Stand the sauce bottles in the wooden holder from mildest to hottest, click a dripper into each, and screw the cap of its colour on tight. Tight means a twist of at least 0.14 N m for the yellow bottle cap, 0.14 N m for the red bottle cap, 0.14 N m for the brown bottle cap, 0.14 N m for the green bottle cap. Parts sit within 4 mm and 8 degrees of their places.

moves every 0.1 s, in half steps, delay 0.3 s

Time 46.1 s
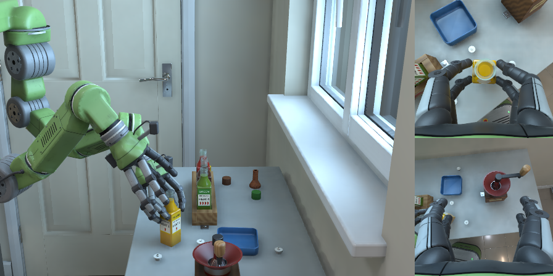C519 R475618513561579496494500400126t518426647i518574647m482574647r482426647e381620533 L475656559544584468441500419039t518528646i518473646m482473646r482528646e388628623

Lt500464483i500548472m500549471r500450471
Lm500547472r500452472
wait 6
L498482502
L498468502
L500450500
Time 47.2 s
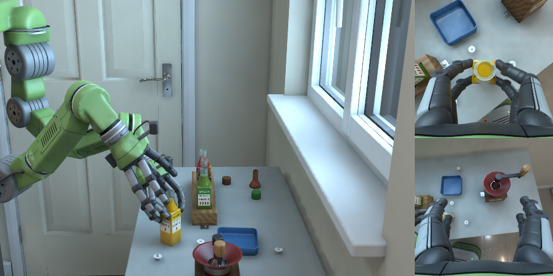C519 R475618513561579496494500400126t518426647i518574647m482574647r482426647e381620533 L475656559544584468441500419035t518526646i518475646m482475646r482526646e388628623

L498444500
L498458500
L498482502
L498496502
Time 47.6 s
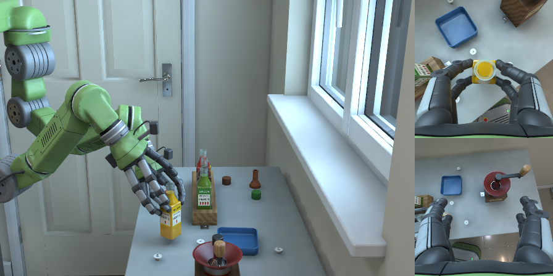C519 R475618513561579496494500400126t518426647i518574647m482574647r482426647e381620533 L475649559545583468441500419035t518526646i518475646m482475646r482526646e389626623

hold
L497494506
L497484527500496500500
L496474553500490502500
L495464579502484502500
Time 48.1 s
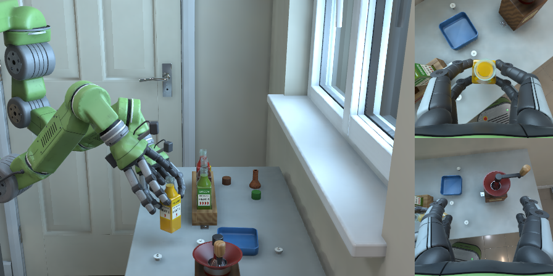C519 R475618513561579496494500400126t518426647i518574647m482574647r482426647e381620533 L475646559544584468441500419035t518526646i518475646m482475646r482526646e390624622

L493458597502482502500
L494454603502480502500
L496452605502478504500e491488525
L500450605502478504500e499488522
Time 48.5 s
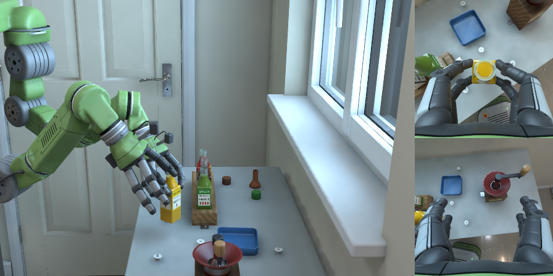C519 R475618513561579496494500400126t518426647i518574647m482574647r482426647e381620533 L474641569546584471446500416035t518526646i518475646m482475646r482526646e388623626

L502452602502478502500e502492520
L502448602502476502500e508494517
L502450602502476502500e512492515
L504446602500476500500e516488516
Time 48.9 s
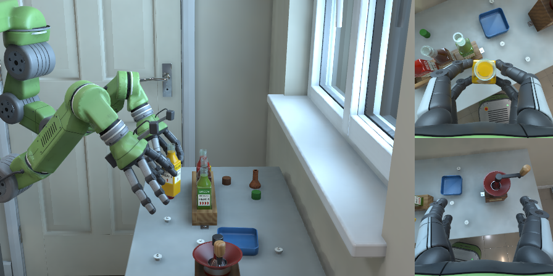C519 R474618513561579496494500400126t518426647i518574647m482574647r482426647e381620533 L474632590548585478459500409035t518526646i518475646m482475646r482526646e385621632

L506450602502476500500e518486516
L516454603502476500500e526482517
L530460601502476498500e534478518
L548470595502476498500e547482519
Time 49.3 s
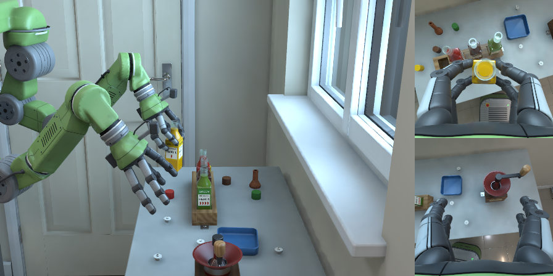C519 R475618513561579496494500400126t518426647i518574647m482574647r482426647e381620533 L475623609550585486473500404035t518526646i518475646m482475646r482526646e387619636

L561482587500478498500e555486520
L568504579500480496500e547494521
L565530571502482496500e530506519
L544566549502488496500
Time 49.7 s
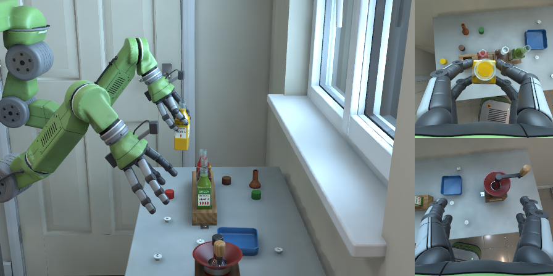C519 R474618513562579496494500400126t518426647i518574647m482574647r482426647e381620533 L481614633553585496492500400035t518526646i518475645m482475646r482526646e394615640

L521590526502494496500
L505596509
L498584500
L496564498
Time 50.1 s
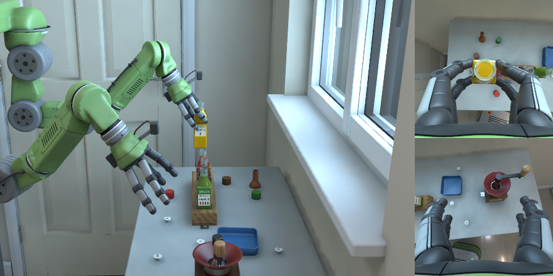C519 R475618514561579496494500400126t518426647i518574647m482574647r482426647e381620533 L494620648554584502504500400035t518526646i518475645m482475646r482526646e400616644

L498540498
L498518498
hold
hold
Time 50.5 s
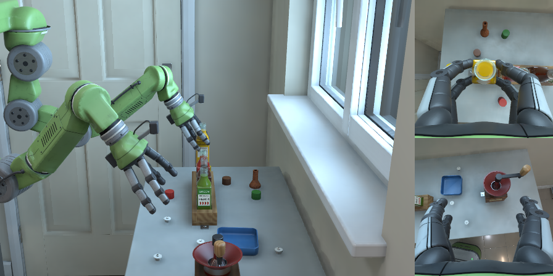C519 R475618513561579496494500400126t518426647i518574647m482574647r482426647e381620533 L495638649555584503505500400035t518526646i518475645m482475646r482526646e395626643

hold
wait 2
L498498498
hold
hold
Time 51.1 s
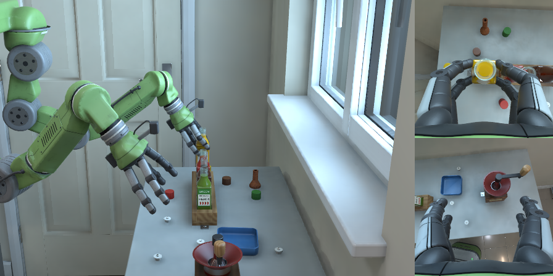C519 R475618513561579496494500400126t518426647i518574647m482574647r482426647e381620533 L495641649555584503505500400035t518526646i518475645m482475646r482526646e394627643

L496496498
hold
L498498500500498500500
L498508500
L498518500500498500500
L496520500
L498518500
L498522500
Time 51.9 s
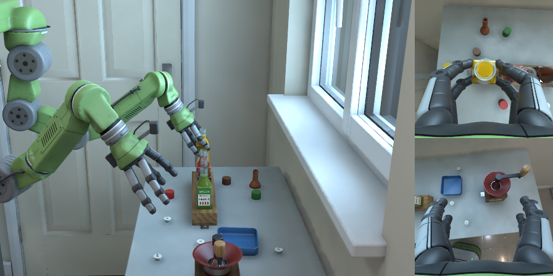C519 R475618513561579496494500400126t518426647i518574647m482574647r482426647e381620533 L495642649555584503505500400035t518526646i518475645m482475646r482526646e394627643

L498528500
L496530500
L496524500
L496514500
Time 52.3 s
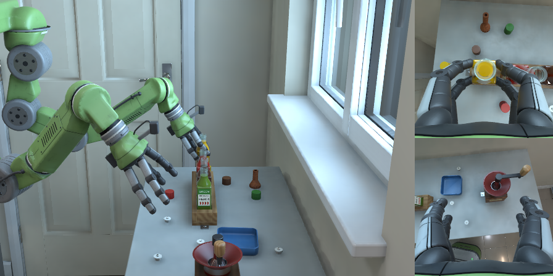C519 R475618513561579496494500400126t518426647i518574647m482574647r482426647e381620533 L495647649555584503506500400035t518526646i518475645m482475646r482526646e392629643

hold
hold
Lt500474489i500537482m500538482r500462482
Lt500491497i500514496m500514496r500486496
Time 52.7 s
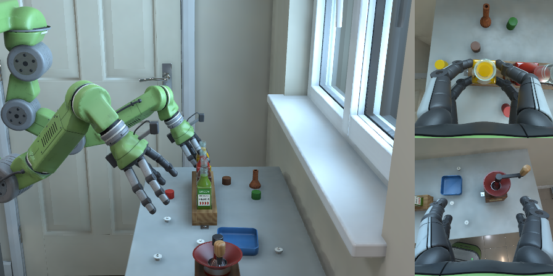C519 R475618513561579496494500400126t518426647i518574647m482574647r482426647e381620533 L495653649555584504506500400035t518526646i518475645m482475646r482526646e390631643

Lt500501500i500500501m500500501r500500501
Lt500501500i500499500m500499500r500501500
Lt500501500i500499500m500499500r500501500
Lt500501499i500499499m500499499r500501499
Lt500502500i500499500r500501500
Lm500499500r500501500
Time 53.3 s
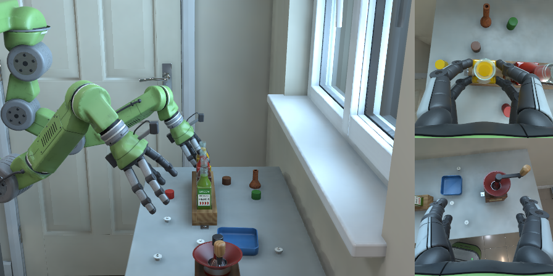C519 R474618513561579496494500400126t518426647i518574647m482574647r482426647e381620533 L495653649555584504506500400040t518528646i518472646m482472647r482528647e390631643

Lt500500501
Lt500499500
L498500500t500499500i500499500m500499500r500501500
Lt500501500i500498500m500499500r500502500
Lm500498500
Re502498500 L498494500e506506499
L494470499t500501500
L488442497
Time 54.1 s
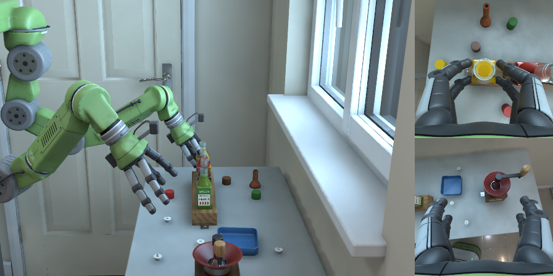C519 R475618513561579496494500400126t518426647i518574647m482574647r482426647e381620533 L495653649555584504506500400043t518529646i518470646m482470646r482530646e390631643

L481416490498502500500
L475404479498506500500
L470416451500512500500i500499500
L465444426500520500500
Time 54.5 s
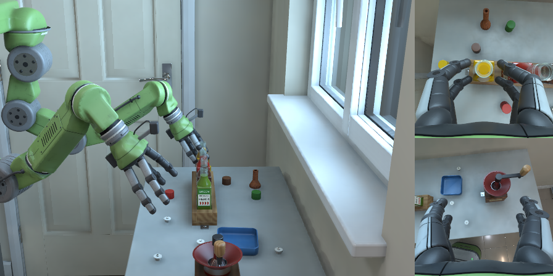C519 R475618513561579496494500400126t518426647i518574647m482574647r482426647e381620533 L494647649555584504506500400045t518531646i518469646m482469646r482531646e391630643

L465480406498526500500
L466506397498528500500
L465522395498528500500
L467524395498528498500
